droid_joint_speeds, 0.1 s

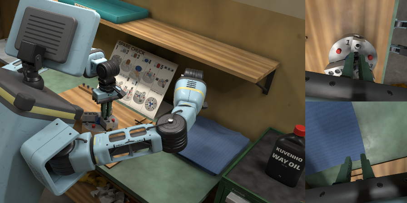R joints 139 43 -96 73 -80 100 -59, 600 -337 161, 0 -1 -100, -100 3 0, 22. L joints 135 6 -86 95 104 -94 -12, 426 -52 135, 0 0 -100, -98 22 0, 12. Torso joints 352. Base. Camera -377 -901 893, 69 52 -50, 65 -75 11

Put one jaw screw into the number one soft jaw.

[0.00, 0.00, 0.00, 0.00, 0.00, 0.00, 0.00, 0.80, -0.04, 0.00, -0.02, 0.03, -0.04, 0.03, 0.01, 1.00, 0.000, 0.000, 0.000, 0.00]
